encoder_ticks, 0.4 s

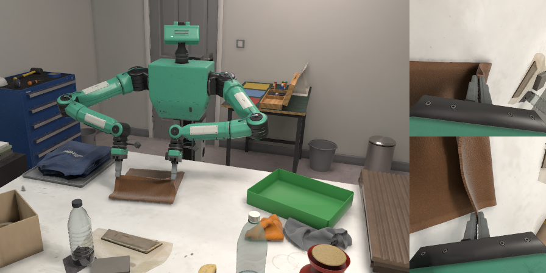R joints 71 45 -92 116 -130 74 -19, 563 -167 885, 38 4 -92, 92 10 38, 4. L joints 74 33 -97 118 -138 85 7, 537 96 891, 46 5 -89, 88 10 46, 3. Torso joints 673. Base. Camera 2047 571 1687, -91 -20 -35, -22 98 2
2858,2559,1000,3366,563,2886,1829,4,2884,2425,941,3393,478,3012,2126,3,673,0,0,2048

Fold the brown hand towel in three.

2810,2576,978,3401,461,2866,1879,6,2840,2415,899,3422,361,3033,2192,1,673,0,0,2048
